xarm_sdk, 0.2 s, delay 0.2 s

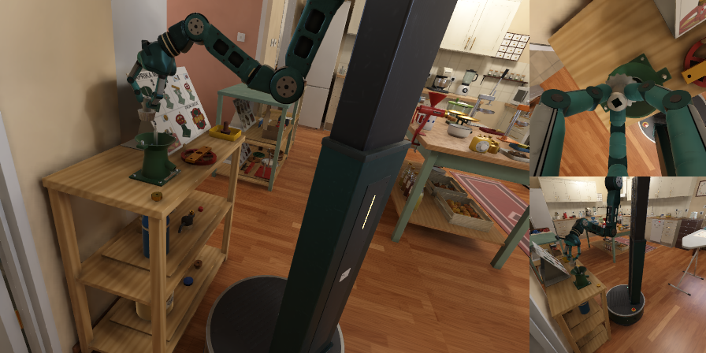R 405 310 231, 26 17 -95, -45 -85 -27, 16, tips 0 -16 151, 15 8 151, -14 8 151. Base. Camera -400 632 438, 62 -66 -43, -67 -73 15
arm.set_servo_cartesian([405.0, 309.6, 231.5, -163.9, -8.4, -30.4])
arm.set_gripper_position(94)
arm.move_thumb(0.0, -16.2, 150.8)
arm.move_index(14.7, 8.5, 151.2)
arm.move_middle(-14.1, 8.1, 151.3)
base.move(0.0, 0.0, 0.0)

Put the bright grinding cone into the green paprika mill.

arm.set_servo_cartesian([381.8, 295.7, 227.4, -166.1, -8.5, -32.2])
arm.set_gripper_position(9)
arm.move_thumb(0.0, 1.1, 141.5)
arm.move_index(-7.8, -5.0, 135.7)
arm.move_middle(8.8, -5.8, 135.4)
